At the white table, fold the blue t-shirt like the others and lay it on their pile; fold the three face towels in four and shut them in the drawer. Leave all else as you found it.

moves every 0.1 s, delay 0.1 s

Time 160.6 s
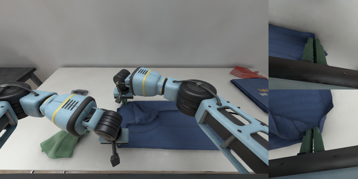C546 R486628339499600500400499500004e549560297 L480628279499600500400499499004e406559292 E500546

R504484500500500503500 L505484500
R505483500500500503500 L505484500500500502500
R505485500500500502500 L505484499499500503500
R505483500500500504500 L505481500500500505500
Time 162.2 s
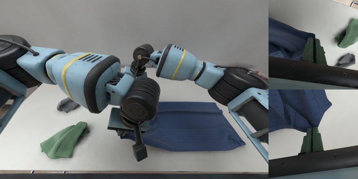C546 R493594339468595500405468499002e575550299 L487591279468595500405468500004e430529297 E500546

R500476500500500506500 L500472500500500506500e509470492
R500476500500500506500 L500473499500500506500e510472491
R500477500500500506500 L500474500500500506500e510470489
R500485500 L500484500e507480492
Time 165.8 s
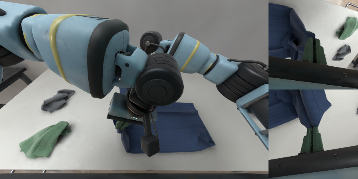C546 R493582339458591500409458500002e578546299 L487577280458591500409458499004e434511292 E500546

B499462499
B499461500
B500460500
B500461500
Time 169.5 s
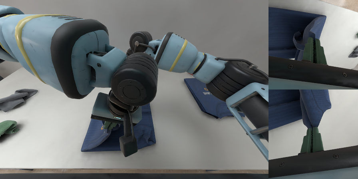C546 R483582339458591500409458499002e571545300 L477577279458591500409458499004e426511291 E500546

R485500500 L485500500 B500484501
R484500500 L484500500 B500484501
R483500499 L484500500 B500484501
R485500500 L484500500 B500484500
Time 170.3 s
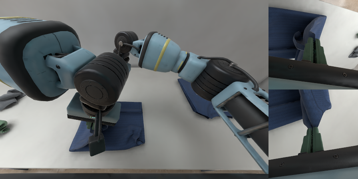C546 R470582339458591500409458500002e558544300 L464577279458591500409458500004e412513288 E500546

R489500500 L489500500 B500489501
R491500500 L491500500 B500490500
R493500501 L493499500 B500492500
R494500500 L494500501 B500494500
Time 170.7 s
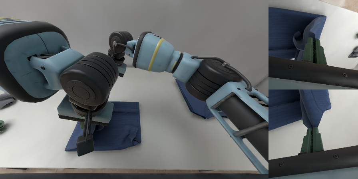C546 R465582339458591500409458500002e553544300 L459577279458591500409458500004e407513287 E500546

R495500500 L495500500 B500496500
hold
hold
hold
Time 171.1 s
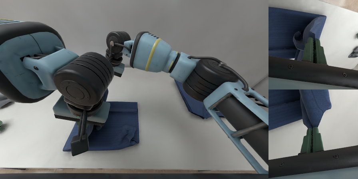C546 R463582339458591500409458499002e551544299 L458577279458591500409458500004e405513286 E500546

hold
L500500500
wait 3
R505506500500500501500 L506506500500500501500e510495502
R509511500 L513512500e520491504
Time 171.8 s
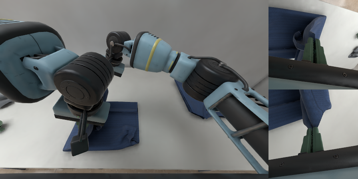C546 R463582339458591500409458499002e551544299 L458577279458591500409458499004e405513286 E500546

R512514500500500502500 L516514500500500502500e524495507
R512513500500500502500 L515513500500500502500e523500508
R512515500 L515514500500500502500
R511513500500500502500 L515514500
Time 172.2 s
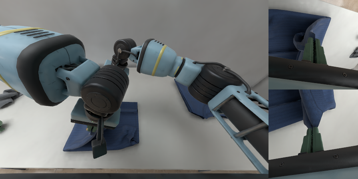C546 R468588339456590500410456499002e558548300 L464583279456590500410456500004e414512288 E500546

R511514500 L515514500500500501500
R512513501500500502500 L515514499500500502500
R511513500 L515514500500500502500
R511513500500500502500 L515514500500500502500
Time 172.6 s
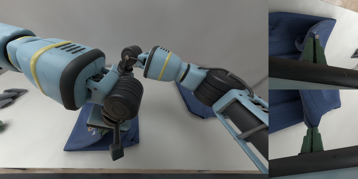C546 R473594339453588500412453499002e564552300 L471589279453588500412453499004e424515292 E500546

R511514500 L514514500
R511514500499500502500 L515514500500500502500
R511513500499500502500 L515514500
R511513500500500502500 L515514500500500502500
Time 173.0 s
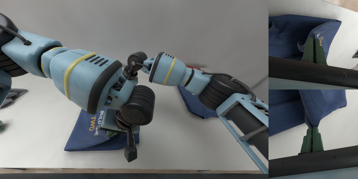C546 R478601339451587499413451500002e571558299 L478596279451587500413451499004e435520295 E500546

R511513501 L514515500
R510514500500500501500 L513516499500501501500
R510514500500500502500 L513516499500501501500
R510513500500500502500 L513515500500500502500
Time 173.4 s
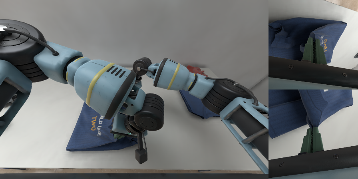C546 R482606339449586500414449499002e575560298 L483602279449586500414449500004e441524296 E500546

R510513500 L513515500
R510512500500500501500 L513516500500500501500
R510513500500500502500 L513516500500500501500
R510514500 L513515500500500501500
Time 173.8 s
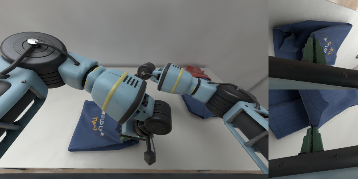C546 R487611339447585500415447499002e579564297 L488608279447585499415447500004e449529297 E500546

R510514500500500502500 L513515500500500502500
R510513500 L513516499
R510512500500500501500 L513516500501500501500
R509513500500501501500 L513516500501500501500
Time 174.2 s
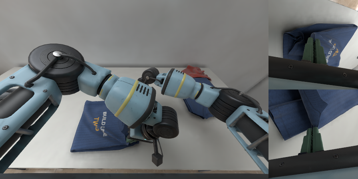C546 R491618339445584500416445499002e584569294 L495616279445584500416445499004e458536296 E500546

R510514501500501502500 L513515500500500502500
R510513500500500502500 L513515500
R510513500 L513516500500500501500e512518497
R509512501500500501500 L512515500500500501500e510521497
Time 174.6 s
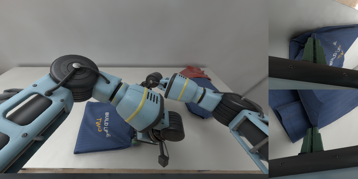C546 R495623339444583500417444500002e587572292 L500622279443582500418443500004e463540295 E500546

R506509501500500501500 L508509499e507515498
hold
hold
hold
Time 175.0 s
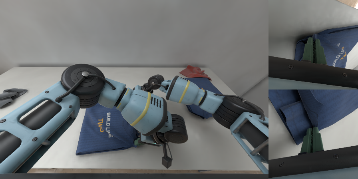C546 R497625339443582500418443499002e588574291 L502625279443582500418443500004e466546294 E500546

R500500500
L500501500
hold
R503500500
R507501500 L500501498
R509501500 L499501497
